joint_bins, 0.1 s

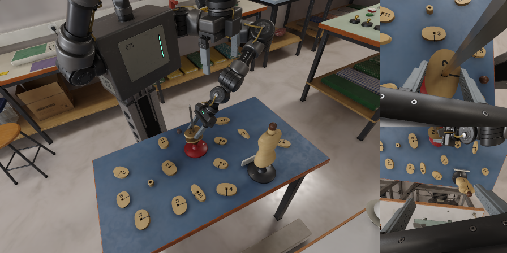R joints 150 -13 -143 73 -29 74 -171, 528 0 534, 0 0 -100, 0 100 0, 110. L joints 85 25 -117 116 -25 2 -117, 363 0 129, -24 -64 -73, -94 34 0, 58. Torso joints 762. Base. Camera 861 -409 809, -56 44 -71, 70 71 -11

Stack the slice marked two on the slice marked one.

128 128 128 128 128 128 128 255 127 127 126 126 130 128 126 125 128 128 128 128
